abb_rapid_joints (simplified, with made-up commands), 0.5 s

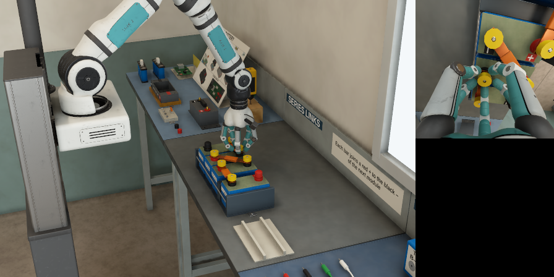R joints -8 43 108 1 28 -128, 558 73 970, 0 0 -100, -72 69 0, 34, tips 0 -25 147, 24 -8 147, 14 20 147, -15 20 147, -23 -7 147. Torso joints 862. Base. Camera -42 -1555 1858, 26 86 -44, 95 -30 -3
MoveAbsJ [-8.1,43.5,107.8,0.6,28.4,-128.4], v10, fine, tool0;
g_MoveTo 33.7;
Set_thumb [0.0,-24.9,146.6];
Set_index [23.6,-7.9,146.6];
Set_middle [14.4,20.2,146.8];
Set_ring [-15.0,19.9,146.7];
Set_little [-23.4,-7.3,147.0];
Set_torso [862.0];
Set_base [0.0,0.0,0.0];

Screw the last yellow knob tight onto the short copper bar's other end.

MoveAbsJ [-8.2,43.4,107.9,0.4,28.2,-162.6], v10, fine, tool0;
g_MoveTo 9.0;
Set_thumb [0.0,-19.9,146.8];
Set_index [15.2,-4.6,146.7];
Set_middle [11.4,16.0,146.1];
Set_ring [-8.8,13.0,146.8];
Set_little [-18.7,-6.4,146.5];
